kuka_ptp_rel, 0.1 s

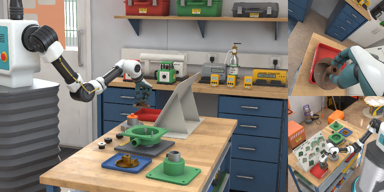R joints 33 2 83 6 -79 -5, 616 -237 110, -1 1 -100, 100 9 -1, 20, tips 14 29 124, 24 65 126, 6 63 125, -10 43 56, -22 42 51. Torso joints 461. Base. Camera -1084 -1787 615, 73 66 -20, 67 -74 1

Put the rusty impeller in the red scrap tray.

PTP_REL {A1 1.96, A2 -0.37, A3 -4.72, A4 -0.50, A5 3.05, A6 -0.36}
GRIP(5.3)
